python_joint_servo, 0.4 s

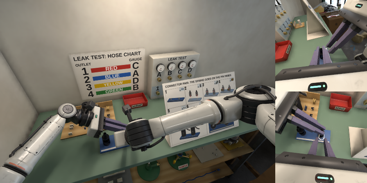R joints 82 27 -102 113 -138 78 -87, 505 -68 70, 56 3 -83, 4 -100 0, 24. L joints 49 11 -42 59 92 -73 -73, 549 -61 82, -6 -86 -51, -100 7 0, 12. Torso joints 390. Base. Camera 156 -21 557, 80 -19 -56, -23 -97 0
right.servo_j([1.424, 0.478, -1.780, 1.975, -2.411, 1.360, -1.520])
right.gripper.move(0.024)
left.servo_j([0.861, 0.194, -0.725, 1.031, 1.610, -1.273, -1.277])
left.gripper.move(0.012)
torso.move(0.390)
base.move(0.000, 0.000, 0.000)

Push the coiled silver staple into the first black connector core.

right.servo_j([1.427, 0.481, -1.778, 1.972, -2.407, 1.357, -1.525])
right.gripper.move(0.018)
left.gripper.move(0.008)
